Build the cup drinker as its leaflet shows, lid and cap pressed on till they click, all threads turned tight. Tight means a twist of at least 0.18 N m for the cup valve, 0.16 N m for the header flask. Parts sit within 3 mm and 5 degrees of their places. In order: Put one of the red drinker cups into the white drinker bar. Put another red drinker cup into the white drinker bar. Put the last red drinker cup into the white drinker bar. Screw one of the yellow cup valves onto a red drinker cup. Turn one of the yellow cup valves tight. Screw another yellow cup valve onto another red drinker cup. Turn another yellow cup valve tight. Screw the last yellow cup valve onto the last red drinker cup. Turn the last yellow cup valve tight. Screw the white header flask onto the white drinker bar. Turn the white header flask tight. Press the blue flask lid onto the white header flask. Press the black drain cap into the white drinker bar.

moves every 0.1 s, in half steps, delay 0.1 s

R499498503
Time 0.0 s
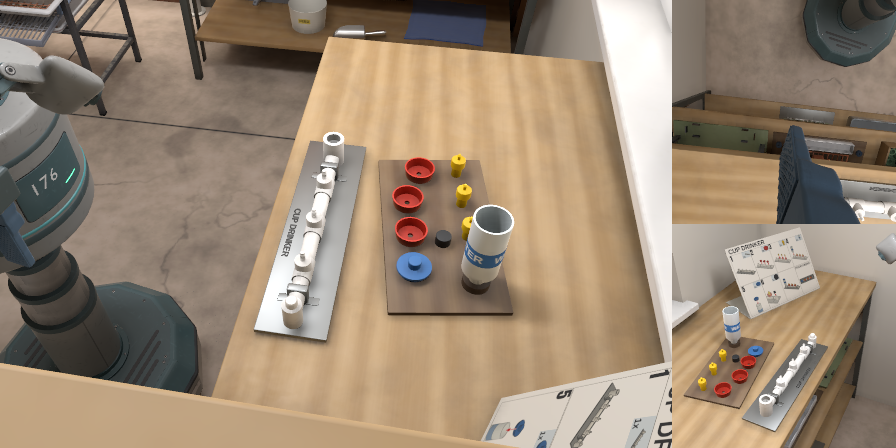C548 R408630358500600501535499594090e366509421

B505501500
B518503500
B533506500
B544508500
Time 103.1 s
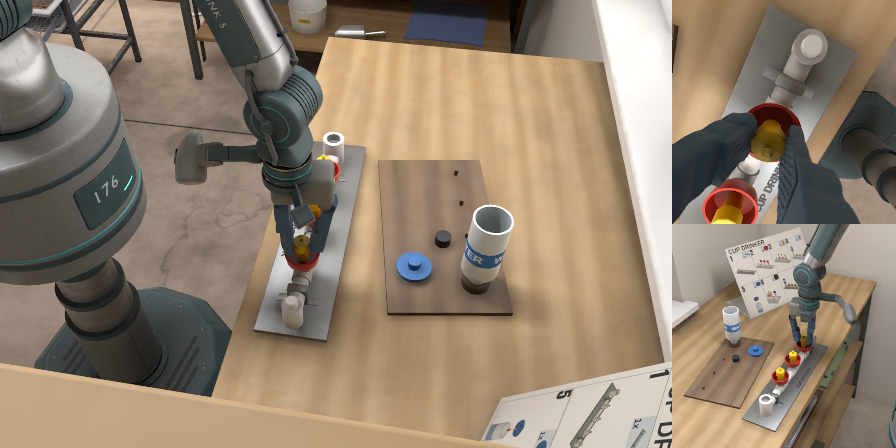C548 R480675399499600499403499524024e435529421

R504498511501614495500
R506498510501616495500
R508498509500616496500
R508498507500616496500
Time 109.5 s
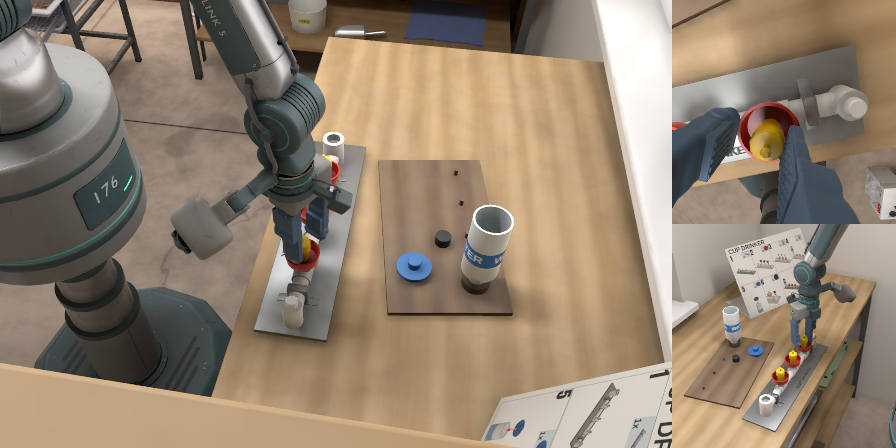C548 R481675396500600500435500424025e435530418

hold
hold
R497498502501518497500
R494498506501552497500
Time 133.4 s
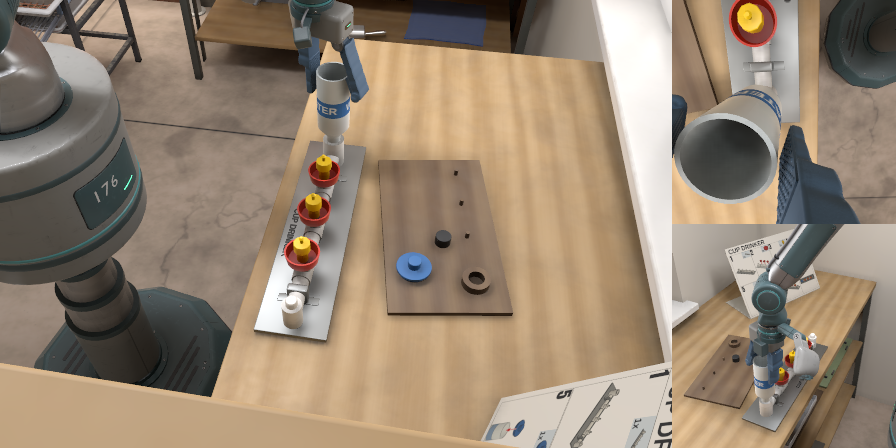C548 R488656470501600500408500540072e427519459

R497498470498386501500
R505498472498394501500
R509498476498408501500
R507498484498436501500
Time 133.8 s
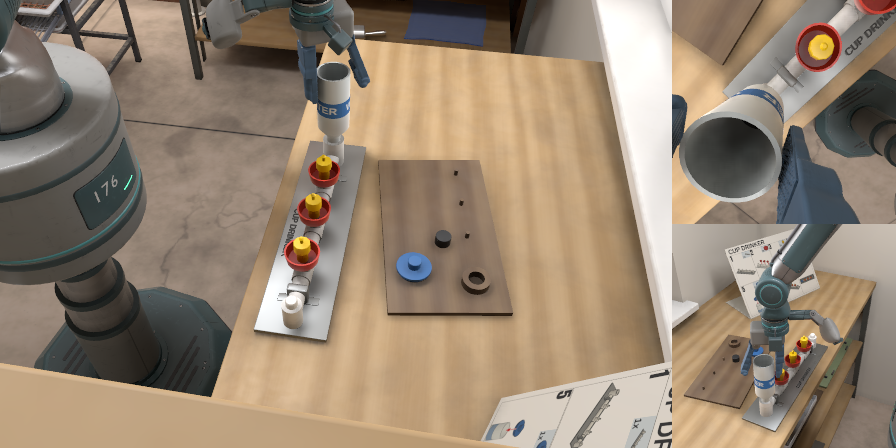C548 R488656464500600501408500461072e427519456

R500498493497472499500
R497496499499494498500
R497496499
hold
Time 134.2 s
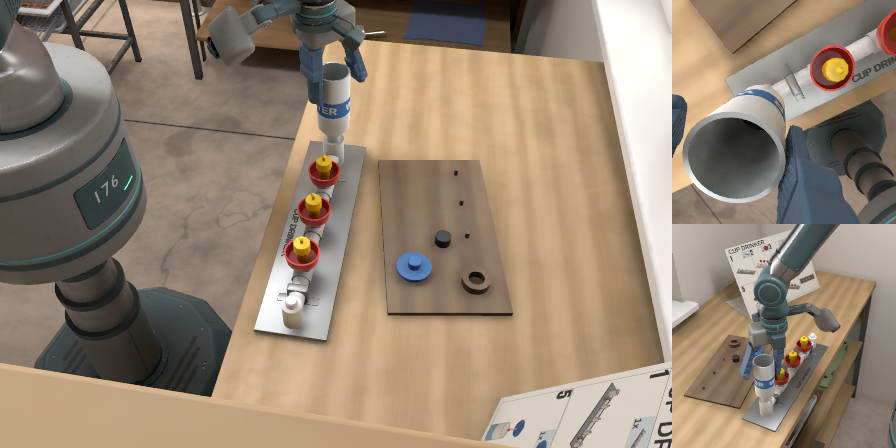C548 R489656462500600500418500442072e428519456

hold
hold
R497498499500500500460
R497498499500500500460
R497498499500500500460
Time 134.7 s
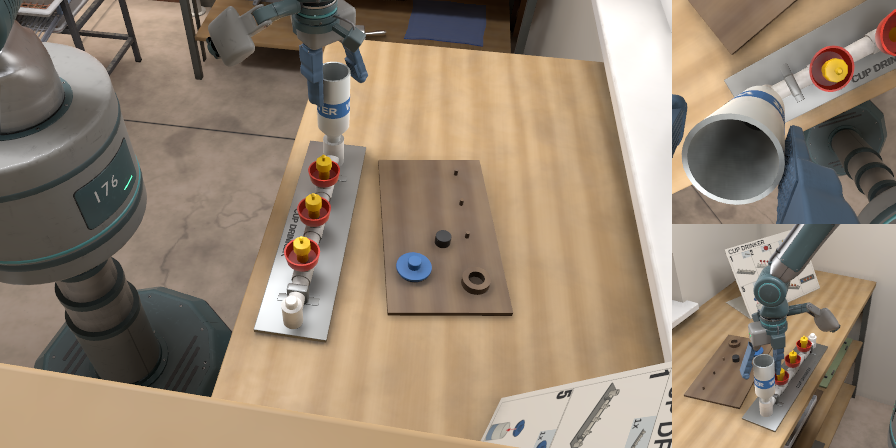C548 R489656462500600500418500443068e428519456

R497496499500500500460
R495498499500500500490
R495498499500500500490
R493498500500506500490
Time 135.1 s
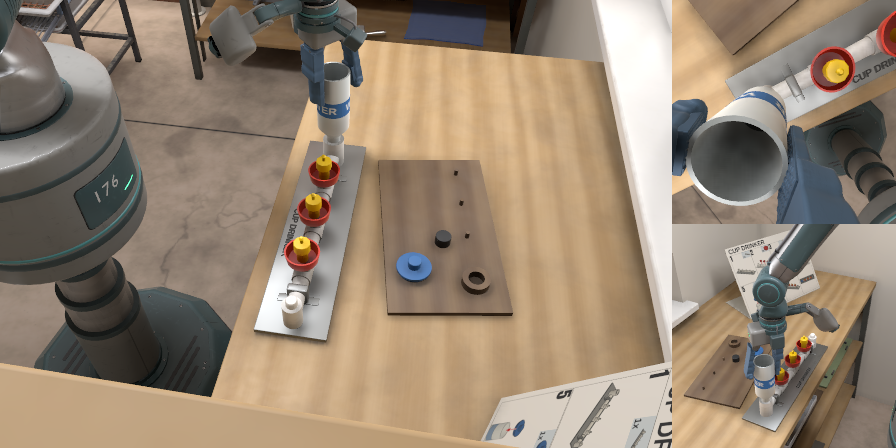C548 R489656462500600500418500443060e428519456

R490498506500536500500
R487498514502570499500
R489498520502594499500
R492498526502608499500
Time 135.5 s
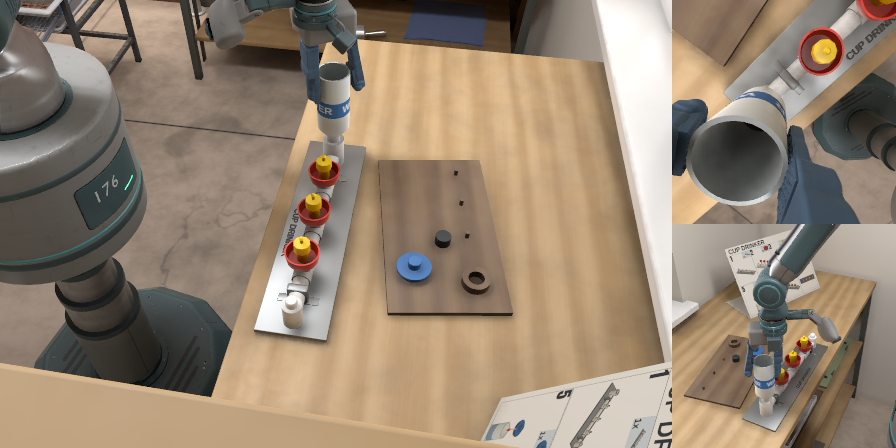C548 R488656465500600499401500485059e427519457

R497498527502614499500
R503498526502616496500
R508498523502616496500
R514498520502616496500
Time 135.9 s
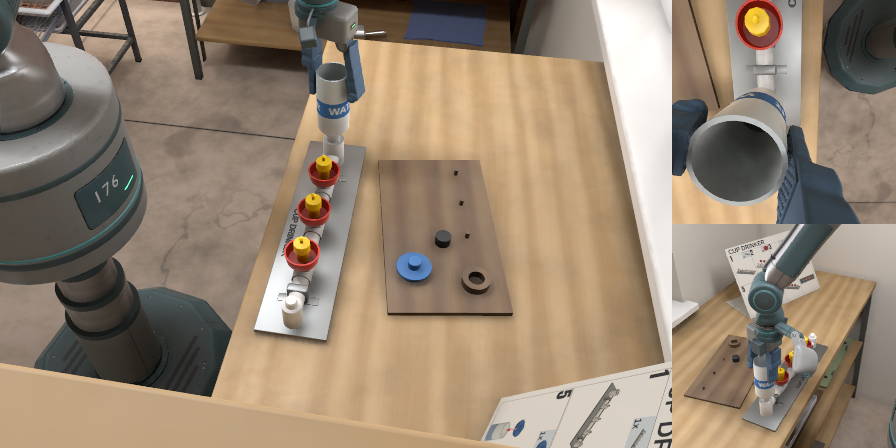C548 R490656470499600499417500556059e428520459

R516498516501616495500
R520498511500616496500
R522498506500616496500
R522498499500616496500
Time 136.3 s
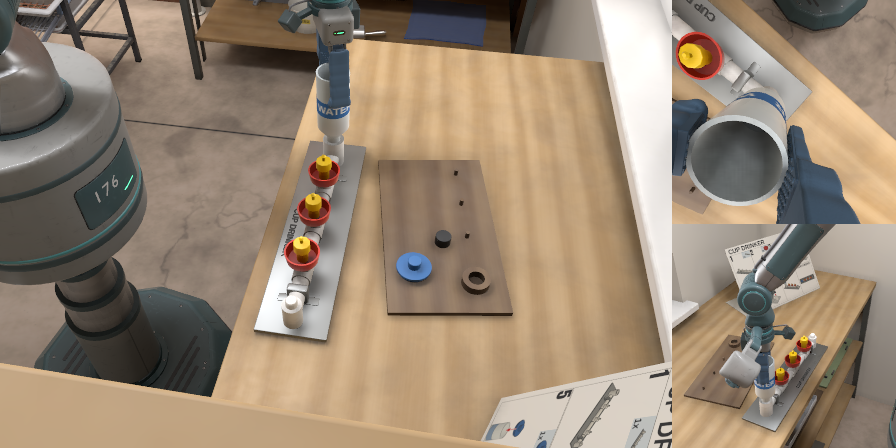C548 R495656473498600500499500600059e432522461

R521498493498616497500
R519498489498618497500
R516498484496618498500
R513498479496618498500
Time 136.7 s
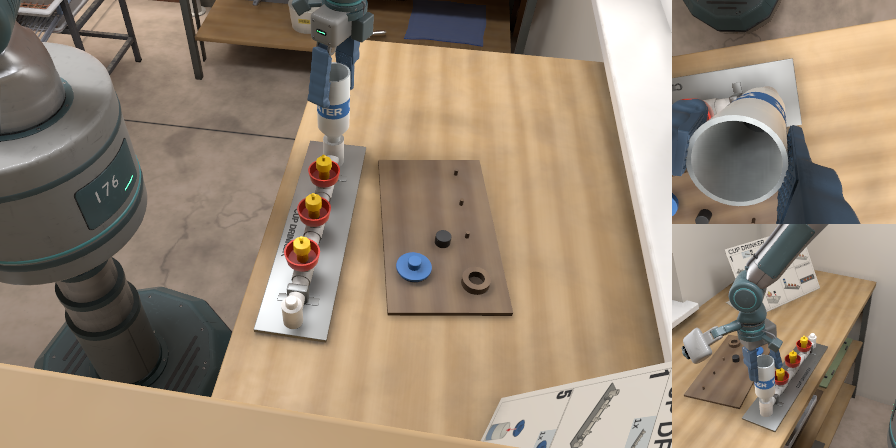C548 R500656471499600501568500574059e434524460

R507498475496618498500
R501498474496618498500
R496498472496618500500
R490498474496618500500
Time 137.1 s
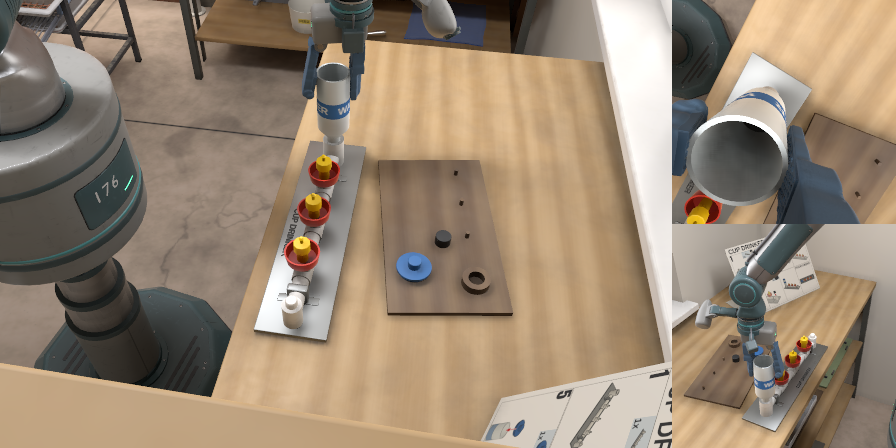C548 R502656465500600501599500485059e435524457

R483498475497616502500
R481498479497614502500
R478498482497600502500
R480498489499582503500
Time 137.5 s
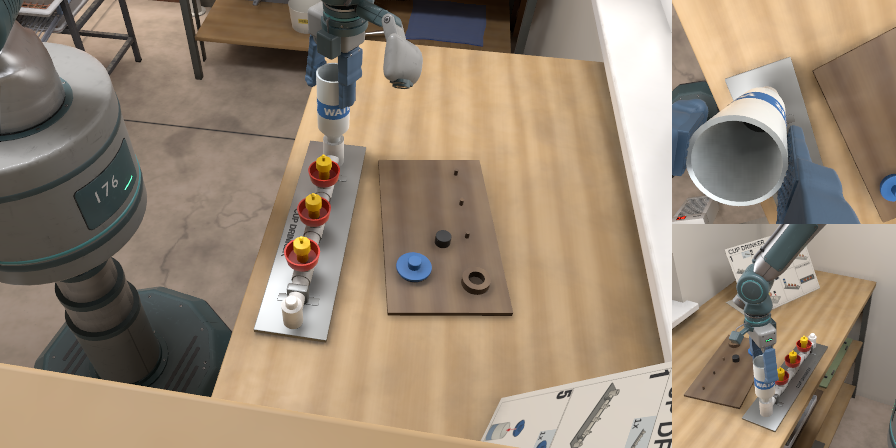C548 R499656461501600501557500418059e433523455

R485498495499548503500
R492498498
R495498499499502503500
hold
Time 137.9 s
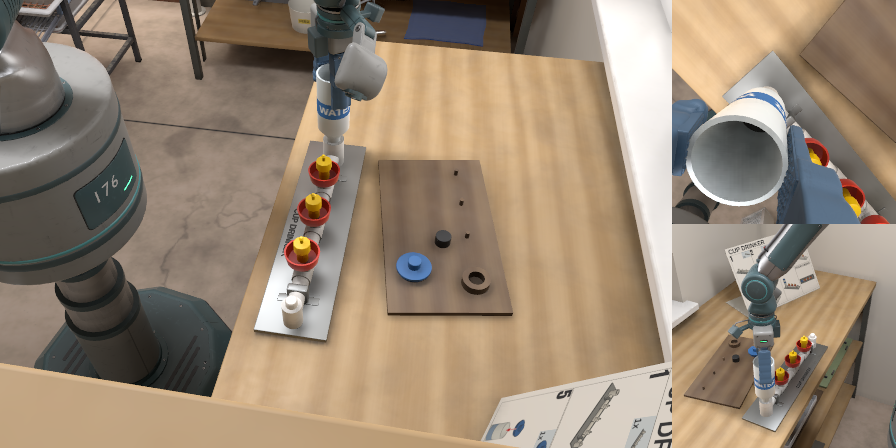C548 R498656460501600500538500407059e432522455

R496498500499500503512
hold
hold
hold
R498498501499494503500
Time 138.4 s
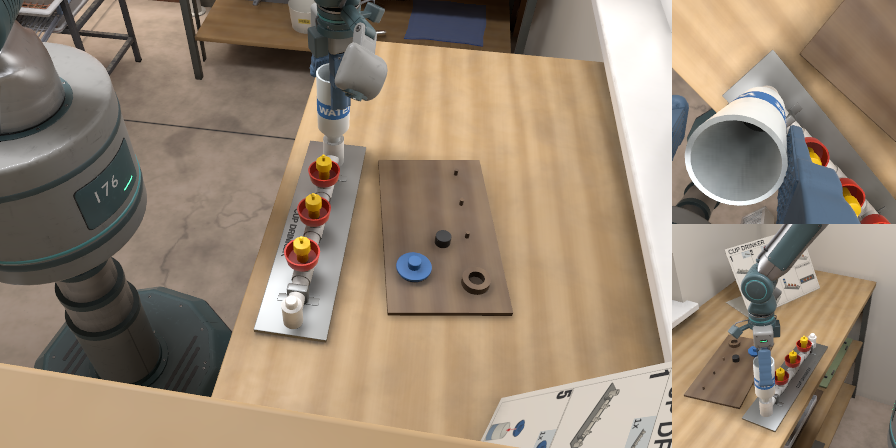C548 R498656460500600500538500408071e433522455

R505498501498464501500
R515498505500432500500
R520498514500406500500
R518498520500390500500
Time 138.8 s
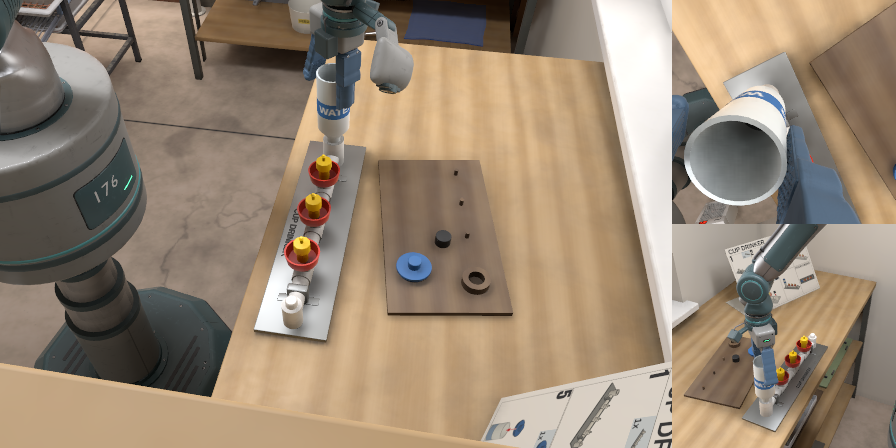C548 R501656461499600500575500433071e435524455

R512498525500386500500
R507496528500386500500
R498496529502384499500
R491498528502384499500
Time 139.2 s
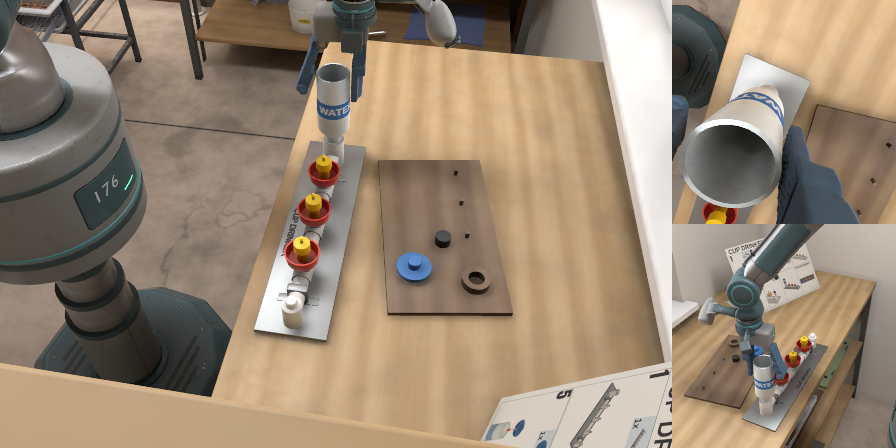C548 R503656467499600499599501514071e436525459

R485498527502386499500
R480496525500386500500
R474496519500386500500
R472496516502386499500
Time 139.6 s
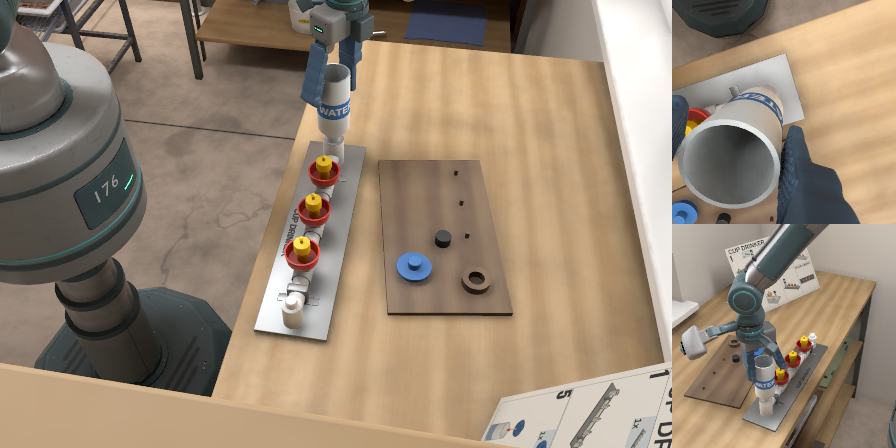C548 R499656473500600499554501584071e433524461

R467498507501386502500
R466498501501386502500
R468498496501386502500
R468496488499384503500
